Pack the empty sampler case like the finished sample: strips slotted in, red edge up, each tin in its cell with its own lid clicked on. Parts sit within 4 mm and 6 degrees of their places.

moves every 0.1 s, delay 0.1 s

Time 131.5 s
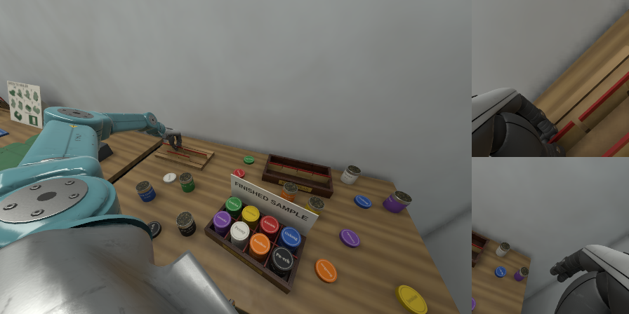C540 R592519277500600500568500573096t515488623i521606624m504606625e611512211 L424622417500600500463500407000t515459625i521446625m504446626e409546329 E543540

L499487500
L499488500
L500488500
hold
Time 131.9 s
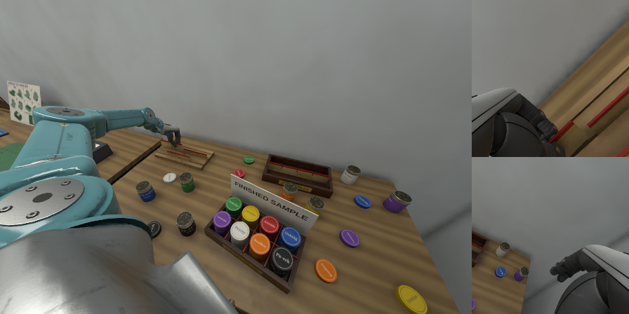C540 R592519277500600500568500573096t515488623i521606624m504606625e611512211 L424617417500600500463500407000t515459625i521446625m504446626e407545328 E543540

L500497500
hold
hold
hold
L503489499
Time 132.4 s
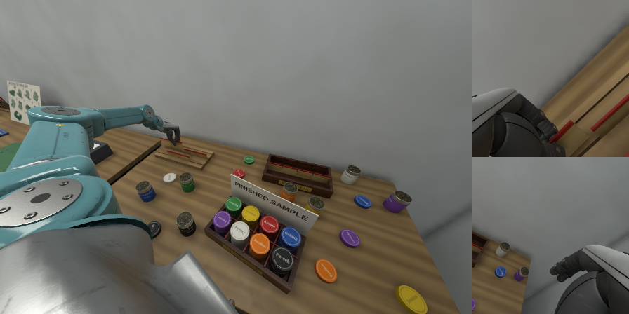C540 R592519277500600500568500573096t515488623i521606624m504606625e611512211 L424615417500600500463500407000t515459625i521446625m504446626e407545328 E543540

L507478498500501500500
L516472495501504500500
L527475491500509500500
L537482488500514499500
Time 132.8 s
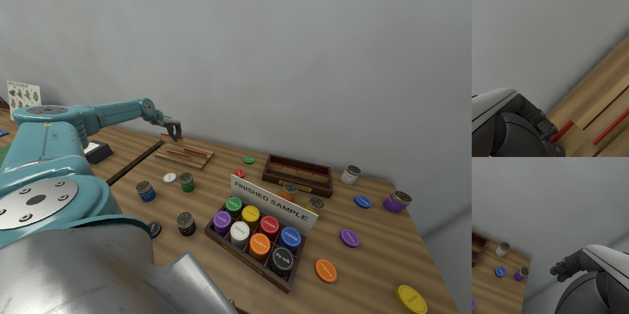C540 R592519277500600500568500573096t515488623i521606624m504606625e611512211 L429606415500600500460500409000t515459625i521446625m504446625e405543326 E543540

L543491485500518499500
L548497484501519499500
L551500483501519499500
L553501482500519498500
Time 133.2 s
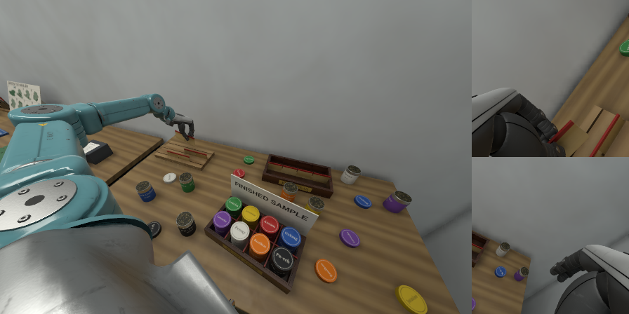C540 R592519277500600500568500573096t515488623i521606624m504606625e611512211 L447603409501600501438501421000t515459625i521446625m504446625e404543325 E543540

L553501482500519498500
L552501482500519499500
L552500482500519499500
L552500482500519499500
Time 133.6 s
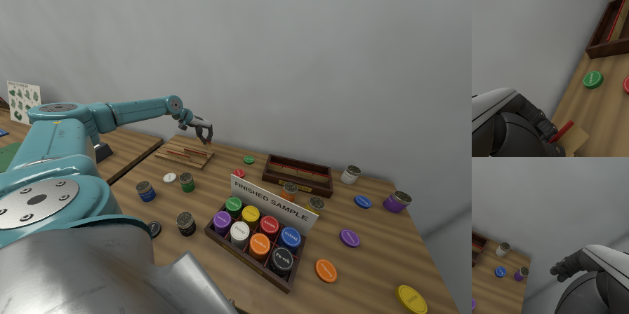C540 R592519277500600500568500573096t515488623i521606624m504606625e611512211 L469603402503600501419503441000t515459625i521446625m504446625e409543329 E543540

L553501482501519499500e521499516
L553501482501519498500
L552500483501519498500
L551502482500519499500
